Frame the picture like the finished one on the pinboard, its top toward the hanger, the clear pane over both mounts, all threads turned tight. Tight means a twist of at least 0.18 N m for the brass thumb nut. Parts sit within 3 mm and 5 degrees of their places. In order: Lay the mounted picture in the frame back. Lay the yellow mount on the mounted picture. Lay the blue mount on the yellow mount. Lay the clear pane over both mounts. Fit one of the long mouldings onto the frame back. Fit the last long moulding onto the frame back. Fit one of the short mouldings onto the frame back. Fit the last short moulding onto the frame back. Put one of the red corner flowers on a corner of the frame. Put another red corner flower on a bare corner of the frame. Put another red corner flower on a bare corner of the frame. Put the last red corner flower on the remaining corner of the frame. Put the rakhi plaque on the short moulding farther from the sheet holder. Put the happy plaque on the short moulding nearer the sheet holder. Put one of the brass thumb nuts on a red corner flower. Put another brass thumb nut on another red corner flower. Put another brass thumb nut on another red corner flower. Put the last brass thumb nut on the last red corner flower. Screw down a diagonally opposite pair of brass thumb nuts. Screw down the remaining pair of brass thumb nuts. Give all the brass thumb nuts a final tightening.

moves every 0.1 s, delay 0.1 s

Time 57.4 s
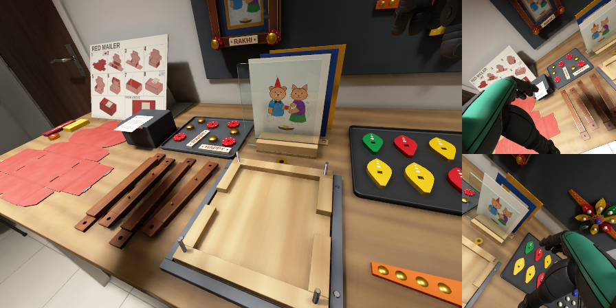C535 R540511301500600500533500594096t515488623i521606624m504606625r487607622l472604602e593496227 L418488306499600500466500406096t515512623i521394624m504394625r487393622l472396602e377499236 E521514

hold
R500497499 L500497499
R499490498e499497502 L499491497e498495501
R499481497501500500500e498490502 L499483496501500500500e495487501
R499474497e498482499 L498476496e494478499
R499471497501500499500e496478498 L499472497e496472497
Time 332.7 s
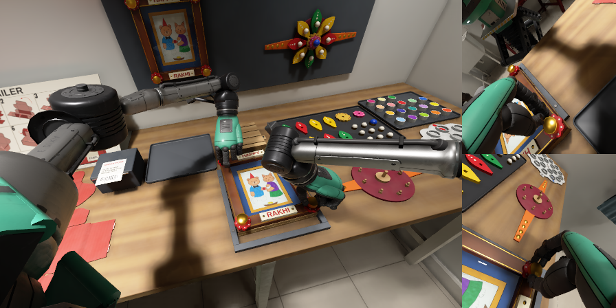C542 R537607316500600499598500518018t517529624i523562625m506563625r490540563l479539557e574531260 L483606354500600500504500600000t512455622i524451625m506445626r490458560l478460554e433543321 E530535

R500499500500486500500t499522493i499489496m500491496r500500497
R500499500500494500500t498524491i499487495m501490495r500500497l500500498
Rt497527490i498486495m500489495r500501497l500501498
hold
Rr500501498l500501498
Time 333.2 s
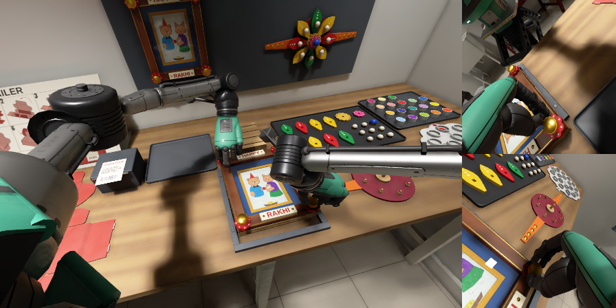C542 R537607316500600500593500537016t519530624i524561625m506562624r490540559l479539553e577529258 L483605354500600500504500600000t512455622i524451625m506445626r490458560l478460554e432543321 E530535

R500499500500499500500t498514496i499493498m501494498r500500499l500500499 L500500500500499500500t503503501i500499500m500501499r500500501l501500501
R501499500500498500500t501500500i501500500m501500500r500499501l500499501 L500500500500498500500t503511502i501490501m500494500r500500502
R501499500500497500500t500499500i501501500m501501500 L499500500500497500500t502520502i501482501m500485500r500500503l500500503
R500500500500497500500t500499500i500502500m500502500 L499500500500497500500t502523502i501480500
R500494500500497500500t498499500i500502500m500503500 L499494501500497500500t503524502i499485500m500489500r500500502
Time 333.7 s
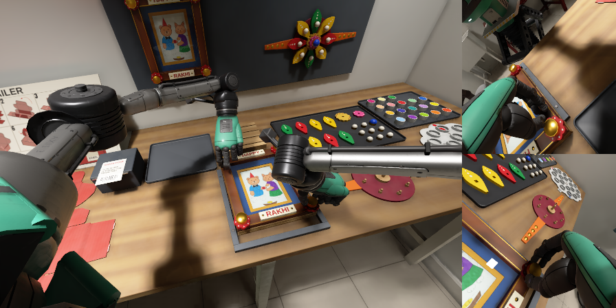C542 R537606317500600500592500539020t520527625i525562625m506563625r491540559l478539553e578529258 L483606354500600499501501600009t513460622i524439626m507435626r490458563l478460556e432543321 E530535

R500484500500497500500t498499500i500503500m500503500 L499483502500497500500t504525503r500500502l500500501
R500479501500488500500t497495499i500508500m500507500r500500502l501500502 L499478503501487500500t505526503i499497500
R500484501500472500500t497495499l500500503e518481485 L499484502501471500500t505521502r500501501l501500501
R500490500500458500500t497496500i499506500r500500505l500499503 L500490500500458500500t500499500r500501501
R500492499500452500500t498499500m500502501l500500502 L500492499500452500500t498492500l500501501e461496487
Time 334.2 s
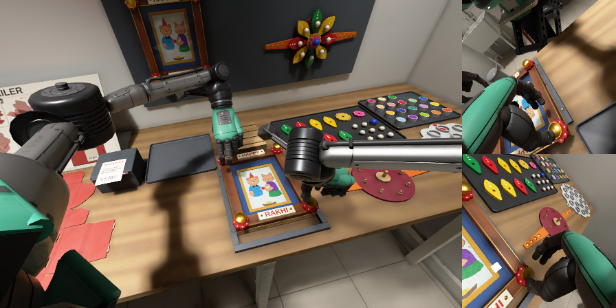C542 R537600317500600500579500562034t517522624i524571625m506571625r491540561l479539555e582524255 L483599354500600500475500597047t517489625i523428626m507428626r490459565l478460558e427541320 E530535

R500492498500451500500r499501503l501500502 L500492499500451500500t498490500r500501501l500501501e458495483
R500492499500450500500r500500502 L500492500500450499500e456494479
R500492499500450500500r500500502l500500502 L500492500500450499500
R500493500500450501500e523498472 L500492500500450499500
R500493500500453501500r500501501e516496478 L500492499500453499500
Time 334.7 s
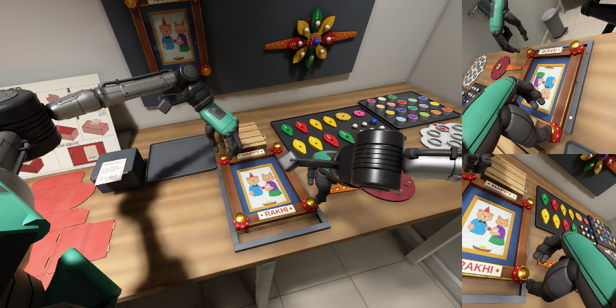C542 R537596316501600499505501600036t516521624i524572625m506572626r490540566l479539558e597519241 L483595354499600500411499545037t515479625i523428626m507428626r490460566l478461559e407539311 E530535

R501494500500457501500l500500501e508492486 L500493499501457499500
R500494500500461501500 L500495499500461499500
R501494501501467501500 L501494500500466499500
R500496501501473501500 L500496500500473500500
R500498500500483501500 L501497500500484500500
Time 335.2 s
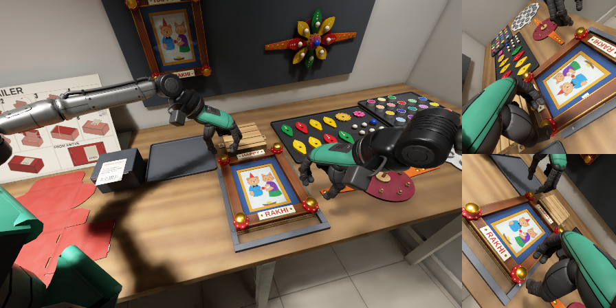C542 R537593316500600500442500581036t516521624i524572625m506572626r490540566l478539560e602519234 L483593354500600500402500479036t515479625i523428626m507428626r490460566l478461559e394537301 E530535

hold
hold
L499500500500500500500
hold
hold
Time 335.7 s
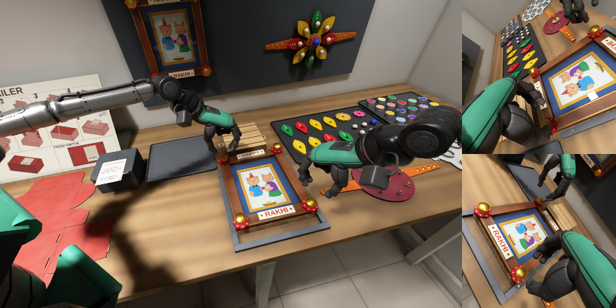C542 R537593316499600500434500575036t516521624i524572625m506572626r490540566l478539560e603523234 L483592354500600500405500469036t515479625i523428626m507428626r490460566l478461559e393537299 E530535

hold
B500498504
B500495510
B500491518
B500488526
B500484534
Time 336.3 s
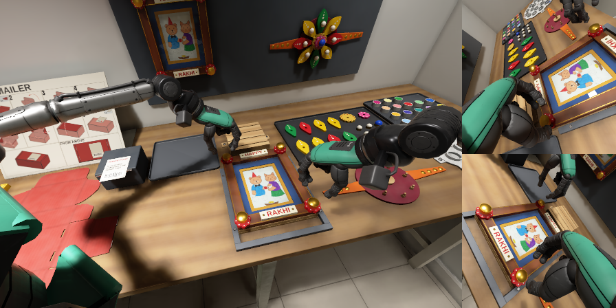C542 R537593316499600500434500575036t516521624i524572625m506572626r490540566l478539560e603523234 L483592354500600500405500469036t515479625i523428626m507428626r490460566l478461559e393537299 E530535

B501481541
B501477548
B502474555
R501500500 B501471561
B502469567
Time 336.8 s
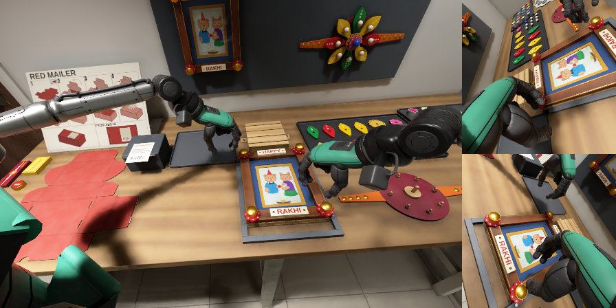C542 R537593316499600500434500575036t516521624i524572625m506572626r490540566l478539560e603523234 L483592354500600500405500469036t515479625i523428626m507428626r490460566l478461559e393537299 E530535

B502466572
B503464577
B503462580
B503461584
B503459587
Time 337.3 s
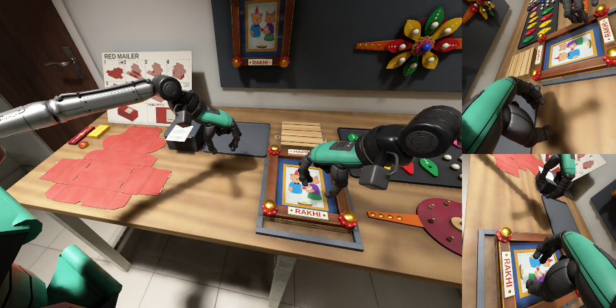C542 R537593316499600500434500575036t516521624i524572625m506572626r490540566l478539560e602523231 L483592354500600500405500469036t515479625i523428626m507428626r490460566l478461559e394537303 E530535

B503458590
B503457591
B504457592
B504457591
B504457591
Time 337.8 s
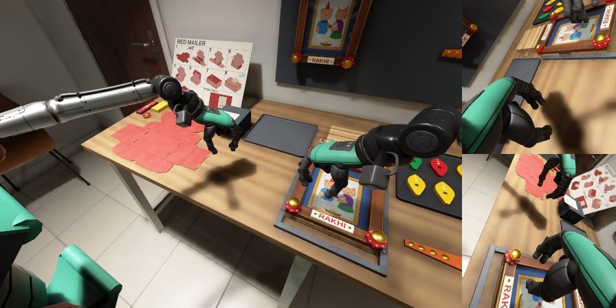C542 R537593317499600500434500575036t516521624i524572625m506572626r490540566l478539560e603523234 L483592354500600500405500469036t515479625i523428626m507428626r490460566l478461559e393537300 E530535

B503458589
B503459588
B503460585
B503462582
B503464578
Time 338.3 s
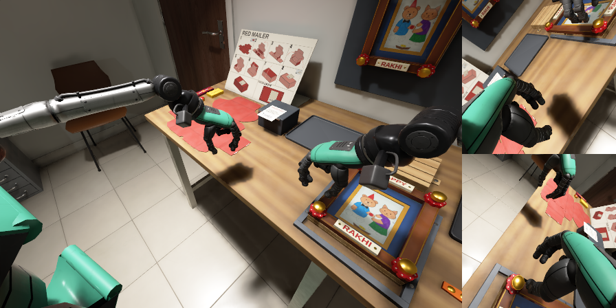C542 R537593316500600500434500575036t516521624i524572625m506572626r490540566l478539560e602523232 L483592354500600500405500469036t515479625i523428626m507428626r490460566l478461559e394537303 E530535

B502466573
B502468568
B501470562
B501473556
B501477549
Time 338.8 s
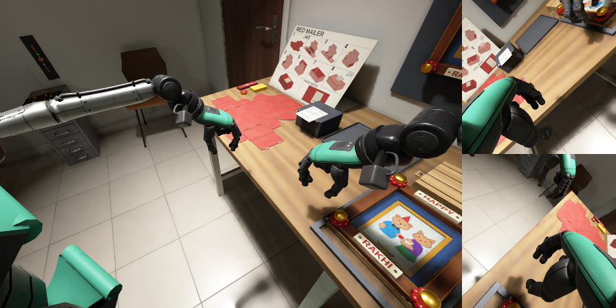C542 R537593316499600500434500575036t516521624i524572625m506572626r490540566l478539560e602523232 L483592354500600500405500469036t515479625i523428626m507428626r490460566l478461559e393537302 E530535

B501480543
B501483536
B500487528
B500491520
B500495512
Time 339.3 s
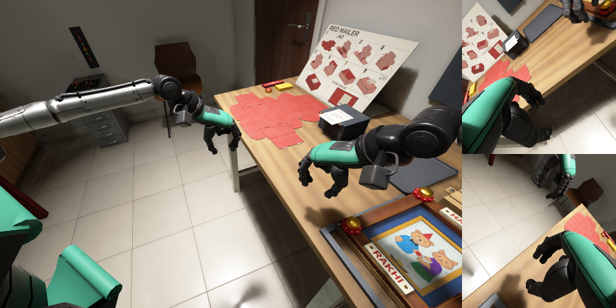C542 R537593316499600500434500575036t516521624i524572625m506572626r490540566l478539560e602523233 L483592354500600500405500469036t515479625i523428626m507428626r490460566l478461559e393537300 E530535

hold
hold
hold
hold
hold
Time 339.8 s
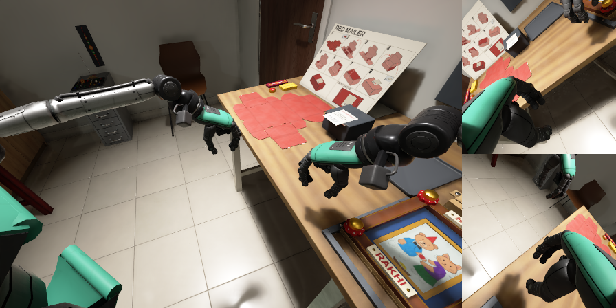C542 R537593316499600500434500575036t516521624i524572625m506572626r490540566l478539560e603523234 L483592354500600500405500469036t515479625i523428626m507428626r490460566l478461559e393537299 E530535

E496501
E478502
E447505
E411507
E381510
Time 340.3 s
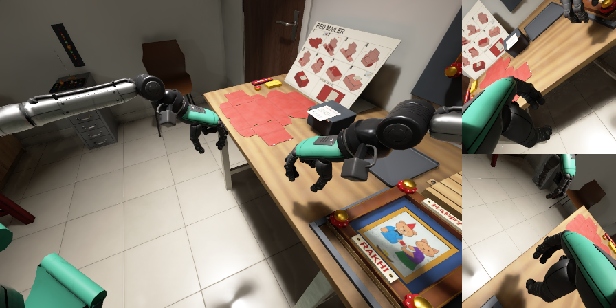C544 R523593322499600500423500564036t516521624i524572625m506572626r490540566l478539560e600523250 L464592350500600500411500455036t515479625i523428626m507428626r490460566l478461559e382537283 E521536

E365511
E365511
E383510
E416507
hold
